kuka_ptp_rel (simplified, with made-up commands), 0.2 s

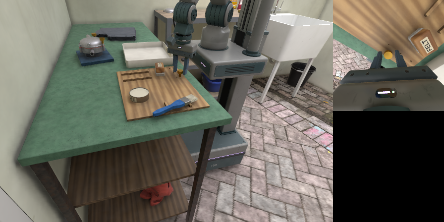R joints -41 20 -2 138 1 22 -6, 320 210 858, 1 0 -100, 71 -71 1, 37. Torso joints 496. Base. Camera 579 916 1195, -22 -77 -60, -97 26 3

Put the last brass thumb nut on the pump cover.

PTP_REL {A1 0.05, A2 0.01, A3 0.01, A4 0.01, A5 0.01, A6 0.03, A7 -0.04}
GRIP(0.1)
